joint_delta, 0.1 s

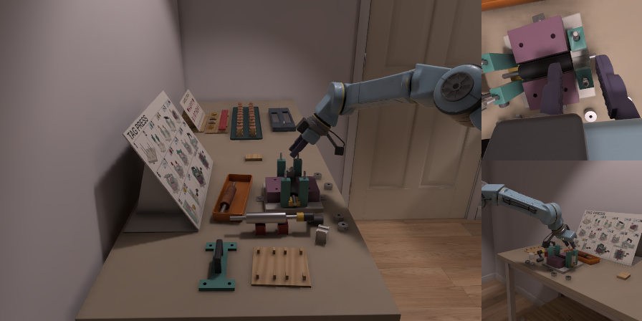R joints 21 70 30 44 -10 62 -85, 822 -49 128, 37 48 -79, 78 -62 -2, 33. Torso joints 581. Base. Camera 127 605 529, 76 -51 -41, -57 -82 -3

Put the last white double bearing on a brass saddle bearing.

R488412453631529391655500 B500500500
